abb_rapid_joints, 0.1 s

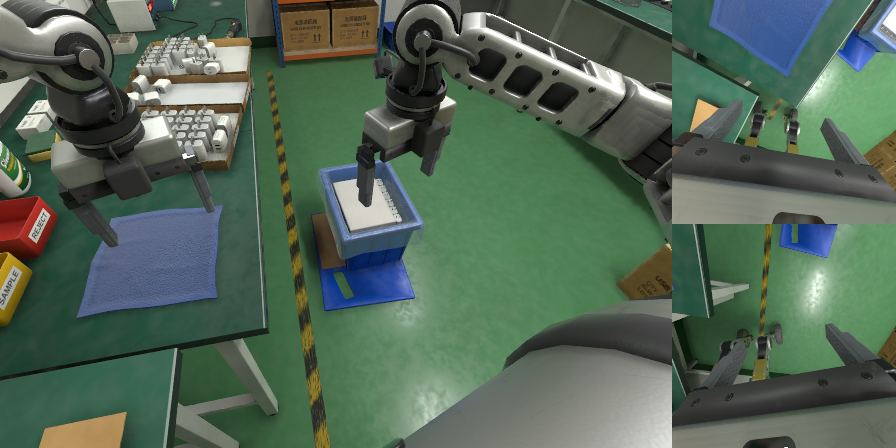R joints 50 61 -43 116 -102 107 -139, 387 -294 205, 0 0 -100, 8 -100 0, 110. L joints 118 6 -129 85 -54 62 -121, 465 26 218, 0 0 -100, 0 -100 0, 110. Torso joints 448. Base. Head -29 50. Camera 108 -37 538, 57 -31 -76, -48 -88 0
T_ROB_R: MoveAbsJ [50.0,61.3,-43.1,115.9,-102.1,107.0,-139.4], vmax, fine, tool0;
T_ROB_R: g_MoveTo 110.0;
T_ROB_L: MoveAbsJ [118.3,6.5,-129.2,85.0,-54.3,61.8,-120.8], vmax, fine, tool0;
T_ROB_L: g_MoveTo 110.0;
Set_torso [448.3];
Set_base [0.0,0.0,0.0];
Set_head [-28.6,49.5];

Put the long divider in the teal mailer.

T_ROB_R: MoveAbsJ [50.1,61.1,-43.2,115.7,-102.2,107.1,-139.7], vmax, fine, tool0;
T_ROB_L: MoveAbsJ [118.3,6.6,-129.3,85.0,-54.3,61.8,-120.9], vmax, fine, tool0;
Set_base [-0.2,0.0,3.7];
